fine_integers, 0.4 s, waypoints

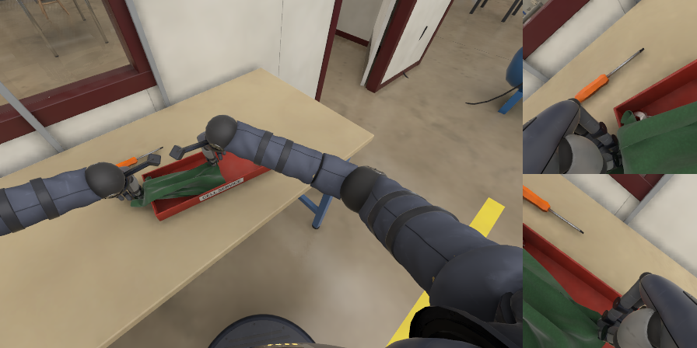R 603 60 60, 3 0 -100, 93 36 3, 0, tips 14 40 125, 21 49 125, 5 50 125, -13 47 121, -27 49 109. L 552 283 16, 2 -3 -100, -89 -45 0, 0, tips 15 -38 125, 21 -51 126, 3 -50 125, -12 -47 121, -28 -49 110. Base. Camera 123 -12 585, 61 -10 -79, -16 -99 0
60292,6046,6015,17653,25690,303,0,1403,3950,12527,2088,4864,12499,464,4961,12544,-1254,4706,12142,-2713,4891,10890,55213,28257,1571,26634,-16317,514,0,1451,-3842,12537,2148,-5068,12576,311,-5001,12548,-1220,-4671,12140,-2800,-4895,10953,0,0,0

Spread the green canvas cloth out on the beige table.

60370,6086,5949,17654,25695,284,27,1739,6120,11657,1995,3774,12043,440,4517,12334,-1249,4674,12115,-2750,4950,10889,54716,28418,3044,26643,-16304,454,0,1666,-5992,11758,1994,-3914,12147,391,-4491,12305,-1220,-4662,12139,-2790,-4891,10953,1,0,1
